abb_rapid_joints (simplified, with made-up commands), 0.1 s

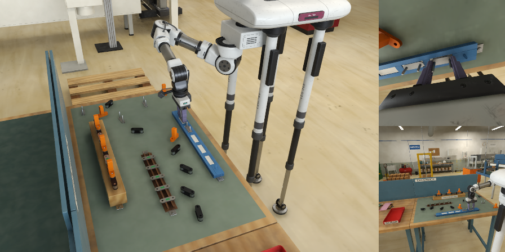R joints 44 109 -88 134 -71 80 88, 532 135 898, -8 -4 -100, 0 -100 4, 43. Torso joints 587. Base. Camera 990 1347 1738, -31 -76 -57, -93 37 1
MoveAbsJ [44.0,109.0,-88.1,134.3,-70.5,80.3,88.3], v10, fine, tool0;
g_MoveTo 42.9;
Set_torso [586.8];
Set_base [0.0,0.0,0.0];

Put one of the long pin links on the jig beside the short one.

MoveAbsJ [43.6,108.8,-88.7,134.0,-71.0,80.0,88.4], v30, fine, tool0;
g_MoveTo 29.5;
Set_base [-0.2,0.2,0.0];
